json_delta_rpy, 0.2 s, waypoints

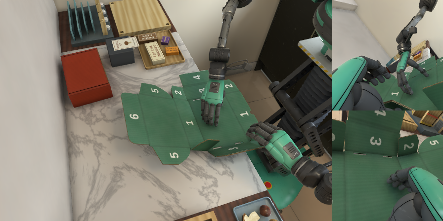R 431 -19 18, -12 14 -98, 61 79 4, 89, tips 15 -5 124, 21 99 125, 4 99 125, -12 99 122, -27 97 106. L 399 183 127, 19 -66 -73, -20 70 -69, 59, tips 16 -9 124, 20 -83 125, 4 -83 125, -12 -83 121, -27 -86 109. Base. Camera 795 482 779, -18 -59 -79, -96 29 0

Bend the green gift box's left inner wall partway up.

{"right": {"position": {"x": -1.7, "y": -1.9, "z": -13.3}, "rotation": {"roll": -0.5, "pitch": 1.0, "yaw": 0.1}, "grip": 0.89, "thumb": {"thumb_x": -2.0, "thumb_y": 4.2, "thumb_z": 0.6}, "index": {"index_x": -0.1, "index_y": 0.2, "index_z": 0.0}, "middle": {"middle_x": -1.0, "middle_y": 2.0, "middle_z": 0.0}, "ring": {"ring_x": 0.0, "ring_y": -0.5, "ring_z": 0.1}, "little": {"little_x": -0.9, "little_y": 2.0, "little_z": -1.1}}, "left": {"position": {"x": -0.9, "y": -39.5, "z": 18.5}, "rotation": {"roll": 5.1, "pitch": 1.2, "yaw": -4.6}, "grip": 0.58, "thumb": {"thumb_x": -1.6, "thumb_y": -3.5, "thumb_z": 0.0}, "index": {"index_x": 0.3, "index_y": -0.4, "index_z": 0.0}, "middle": {"middle_x": 0.2, "middle_y": 0.3, "middle_z": 0.4}, "ring": {"ring_x": 0.0, "ring_y": -0.1, "ring_z": 0.0}, "little": {"little_x": 0.1, "little_y": -0.2, "little_z": 0.0}}, "base": {"forward": -0.1, "left": 0.0, "turn_left": 0.0}}
